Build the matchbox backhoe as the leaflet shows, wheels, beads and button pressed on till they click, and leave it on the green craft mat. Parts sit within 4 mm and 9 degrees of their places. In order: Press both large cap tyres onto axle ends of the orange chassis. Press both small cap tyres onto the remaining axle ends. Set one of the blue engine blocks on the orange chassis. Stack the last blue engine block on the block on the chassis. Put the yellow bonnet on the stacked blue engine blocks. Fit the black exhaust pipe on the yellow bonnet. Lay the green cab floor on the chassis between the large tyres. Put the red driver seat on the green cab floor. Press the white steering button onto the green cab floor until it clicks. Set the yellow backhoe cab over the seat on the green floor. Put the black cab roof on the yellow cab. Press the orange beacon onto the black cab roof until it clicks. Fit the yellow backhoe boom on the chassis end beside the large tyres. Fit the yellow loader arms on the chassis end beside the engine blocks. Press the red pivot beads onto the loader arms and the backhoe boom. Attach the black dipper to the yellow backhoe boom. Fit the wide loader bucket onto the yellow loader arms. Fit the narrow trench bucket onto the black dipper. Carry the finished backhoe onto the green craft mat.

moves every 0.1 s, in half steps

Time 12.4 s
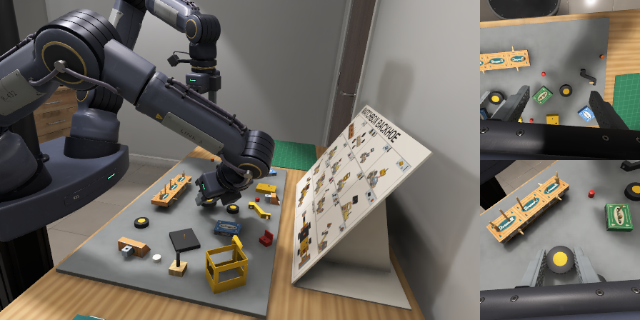C521 R485590402460572557581499558039e440508359 L477552448503600508537492592085e421467491

R467474461489484477500 L530546506533562497500
R451466445484476467500 L530548504536566500500
R443462433480468461500 L530548504537566504500
R438460430476464460500 L532548507538564507500
R436458427473462461500 L532550507541562510500
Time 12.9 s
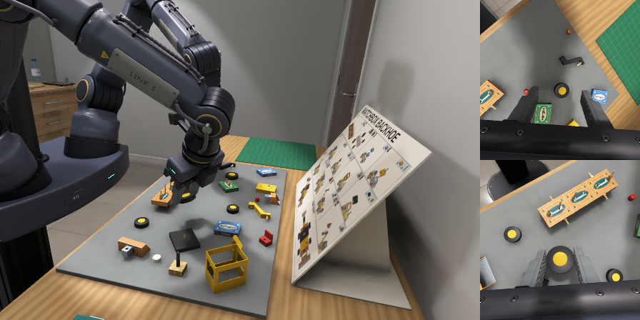C521 R472581386475590536562487577039e421485355 L487567449516592536585468542060e432473478

R435456424471458462500 L532550507543560515500
R438460428471460467500 L532548505543556517500
R444464436471464473500 L532548507544554520500
R453470447475470481500 L532548507545552522500
R468478465481478487500 L528542505543544523500
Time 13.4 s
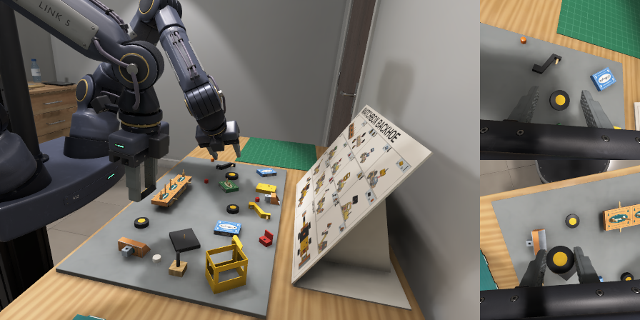C521 R456571368496600506528495596039e393470355 L496581451527575560596481480060e445484462

R480486478488486492500 L524538504537536521500
R491492490 L516526503526526516500
R496498499498500499500 L509514503514514509500
L503504503507506505500
L499500502502502501500
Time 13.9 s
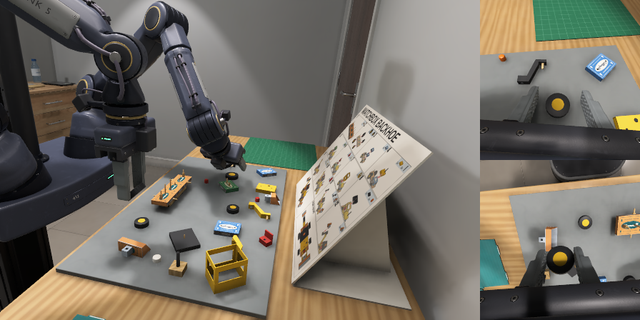C521 R454569365500600500522500598039e388468355 L500587451531565570591501458060e450492454

hold
hold
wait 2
L499498504
hold
hold
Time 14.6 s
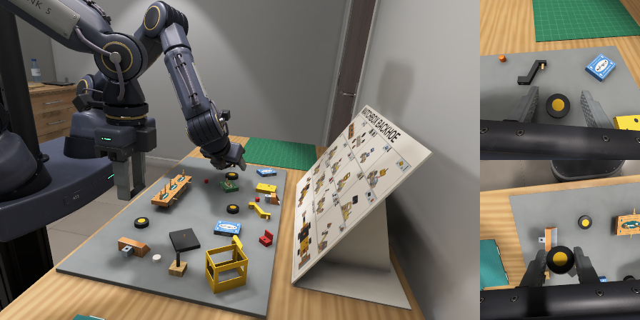C521 R454569365500600500522500598039e388468355 L500587451532565569591500458060e449492454

L497498501
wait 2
L497502501
L497508501
L497516501
L497522501
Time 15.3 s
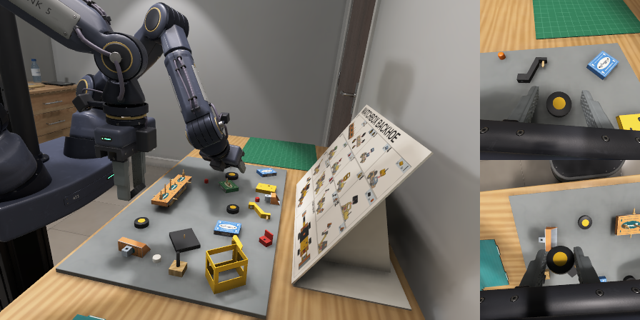C521 R454569365500600500522500598039e388468355 L500590451532565569591500458060e450493453

L497524501
L498524499
L498516499
L497510501
hold
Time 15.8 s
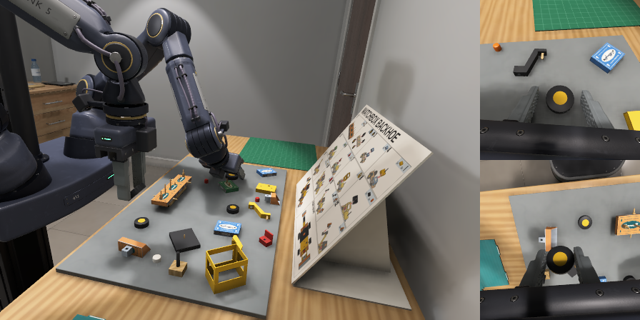C521 R454569365500600500522500598039e388468355 L500595451532565569591500458060e452496451

hold
L499498502500500500460
L499498502500500500460
L499500502500500500460
hold
L497498501500500500460
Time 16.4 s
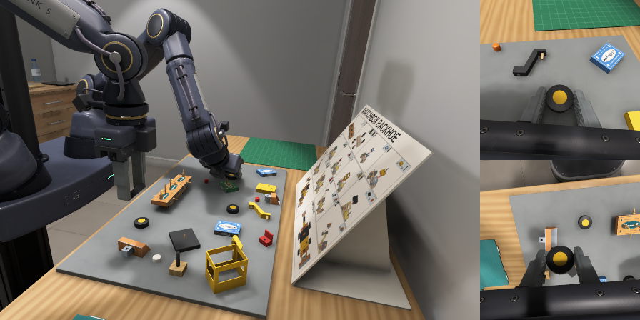C521 R454569365500600500522500598039e388468355 L500595451532565570591500458039e452497451

L497498501500500500490
L498498499500500500490
L498500499501500498490
hold
hold
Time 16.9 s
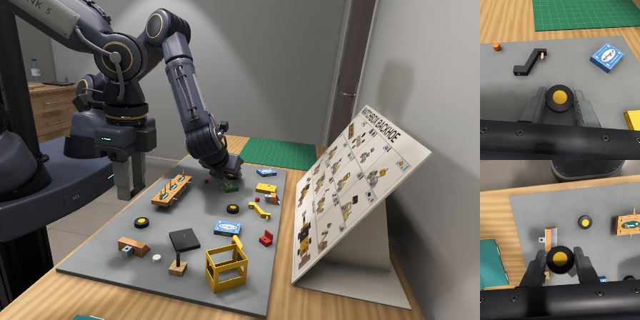C521 R454569365500600500522500598039e388468355 L500595451532564570591500458038e452497451

hold
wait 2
R497498516503500497500 L499490502
R496498535508500494500 L497480501497500501500
R495498562514500490500 L494470498498502506500
R492498588522500486500 L492466493498504512500
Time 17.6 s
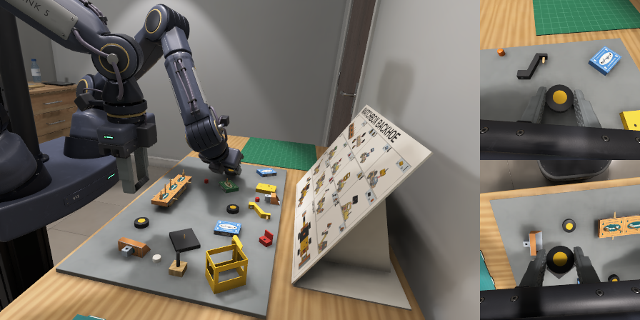C521 R453569374505600508522491597039e387468355 L499590450531566569590502457038e450494453

R490498607523500483500 L487464483495508526500
R490498619520500479500 L481466474493514538500
R491498618505502474500 L481480474492516542500
R491500611492504470500 L481492476491518544500
R492500597479504469500 L481498476487522549500
